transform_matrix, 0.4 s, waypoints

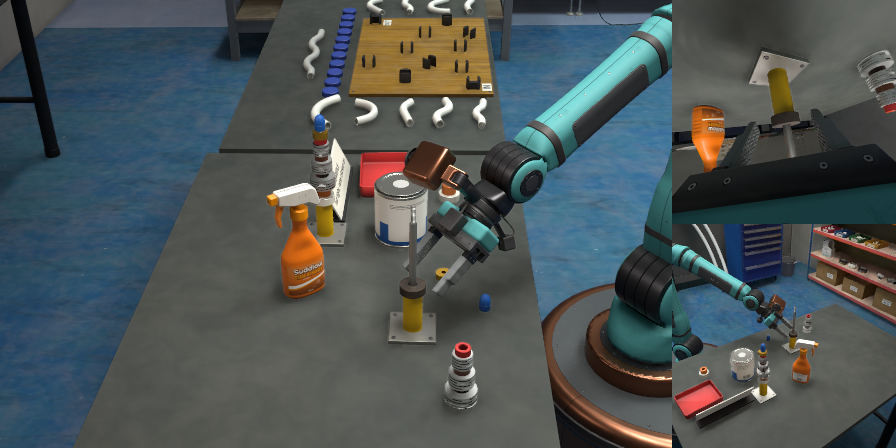R 621 230 100, 73 29 -62, -38 93 0, 72. Camera 939 1421 967, -12 -84 -53, -99 17 -4
matrix: -0.573 -0.375 0.729 0.621 -0.233 0.927 0.294 0.230 -0.786 -0.002 -0.618 0.100; gripper: 0.072

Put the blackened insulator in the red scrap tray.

matrix: -0.568 -0.381 0.730 0.648 -0.235 0.924 0.300 0.242 -0.789 -0.001 -0.614 0.096
